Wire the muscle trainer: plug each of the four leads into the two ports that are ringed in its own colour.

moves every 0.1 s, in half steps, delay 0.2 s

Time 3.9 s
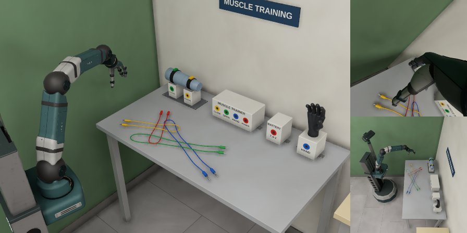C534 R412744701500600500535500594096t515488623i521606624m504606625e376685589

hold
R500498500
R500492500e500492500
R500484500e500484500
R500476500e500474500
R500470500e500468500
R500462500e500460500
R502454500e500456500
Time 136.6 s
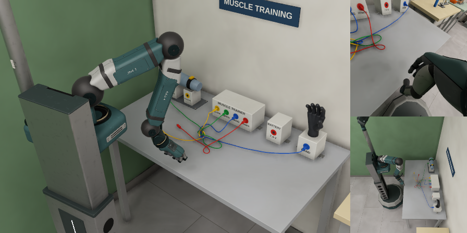C534 R486787592489590543588528463011t517529606i518565608m507543574e491649585

R502502500 B532498425
B534498421
R500500498 B535498418
B534498420
B533498422
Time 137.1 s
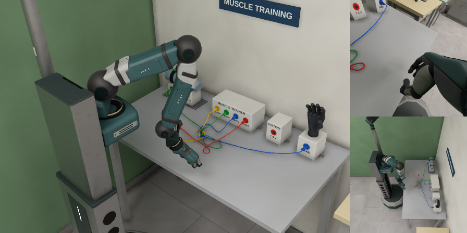C534 R505787583501590544576528441011t517529606i518565608m507543574e507649574

B530498429
B527498437
B522498447
R500500500 B517499460
B511499474
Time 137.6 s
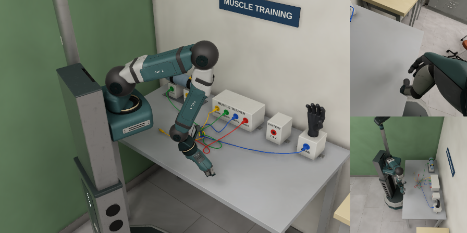C534 R519787570511590542559528424011t517529606i518565608m507543574e519649561

B506499488
R498500502
hold
hold
hold
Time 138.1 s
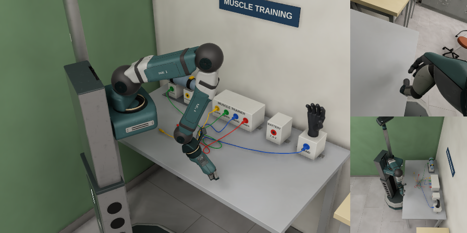C534 R522787567514590542555528422011t517529606i518565608m507543574e521649558

R502500518500492498500 B500500500
R504502542498482498500
R504504570498470496500
R506504592495462494500
R508506610497454492500
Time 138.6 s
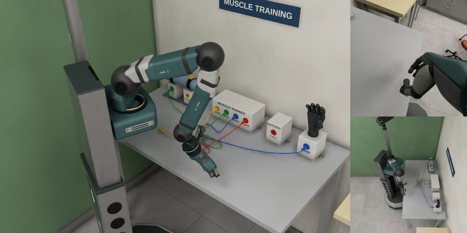C534 R522787575510590542565526429011t517529606i518565608m507543574e524650565

R509506622497450490500
R506506628497448490500
R500506631497448490500
R490506633499448490500
R478506633499448490500
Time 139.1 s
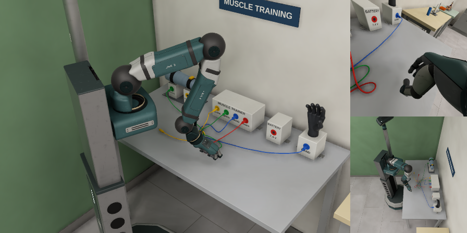C534 R523789604498591540591518463011t517529606i518565608m507543574e525654596

R464506628501450490500
R451504623501452490500
R439504618501452492500
R432506615501452492500
R428506611503452492500
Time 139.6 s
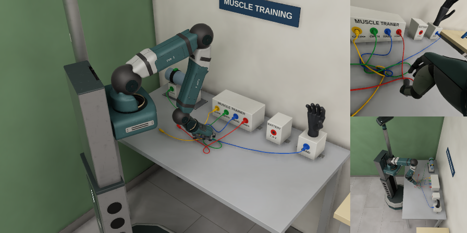C534 R514791636488592536599510507011t517529606i518565608m507543574e514656626

R428506609505454491500
R431504603505458491500
R438504590503464494500
R452502569504474496500
R468502545504484498500
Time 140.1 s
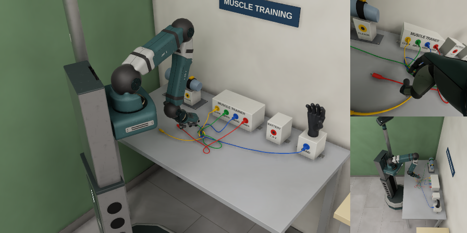C534 R497792662482593532590502544011t517529606i518565608m507543574e495659647

R482500524502492500500
R493500509
hold
hold
R495512509500496500500
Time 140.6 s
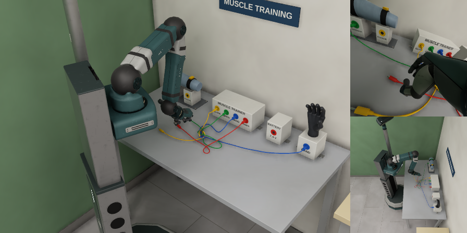C534 R492792668481593532586500551011t517529606i518565608m507543574e490659651

R488526519500494500500
R482538526500492500500
R482542526500492500500
R488538519500494500500
R493530513
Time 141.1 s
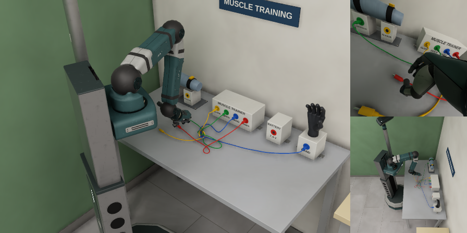C534 R489800673479593531583500555011t517529606i518565608m507543574e487666654

R497526506500498500500
R496524502t500505500i500495500
R498516500
Ri500495500
R502504500i501495500
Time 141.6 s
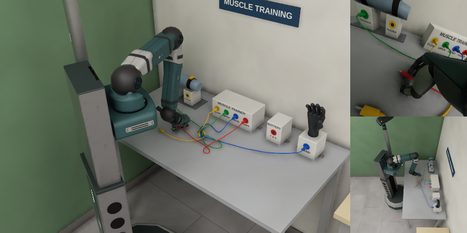C534 R488806675479593531582500557006t518531606i518562608m507543574e486672655

R502506500i501495500
hold
Rt500502499i500498499m500500499
Rt500507496i501494496m500500497
Rt501511494i502491494
